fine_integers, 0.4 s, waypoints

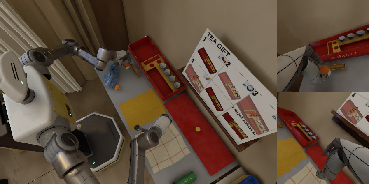R 540 -306 183, 16 6 -98, 92 34 17, 35, tips 13 16 134, 16 86 136, 7 47 80, -11 43 71. L 556 192 113, 6 -17 -98, -93 -35 0, 15, tips 15 -29 134, 17 -71 136, 7 -48 68, -11 -47 60. Base. Camera 364 -469 1169, 14 37 -92, 88 -48 -6
54000,-30634,18348,17313,24963,2204,3454,1284,1563,13411,1637,8578,13568,675,4696,7993,-1081,4342,7110,55641,19207,11276,24939,-17211,2259,1490,1495,-2858,13407,1650,-7096,13551,711,-4838,6774,-1072,-4697,6016,0,0,0

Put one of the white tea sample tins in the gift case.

54038,-30671,18295,17319,24968,2209,3534,1335,1564,13416,1637,8620,13573,676,4784,7917,-1080,4326,7088,69774,14685,12018,27310,-13657,2365,72,1580,-4115,13107,1772,-5896,13222,709,-4819,6846,-1070,-4703,6014,-4,23,0
